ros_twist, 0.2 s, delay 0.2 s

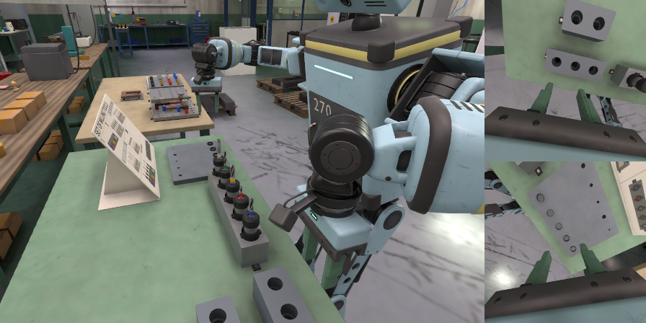R 373 -406 1057, -1 0 -100, 95 -32 -1, 55. L 378 401 1058, 0 0 -100, -1 -100 0, 46. Base. Camera 592 655 1413, -28 -83 -48, -95 32 1

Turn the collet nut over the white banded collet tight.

finished: true
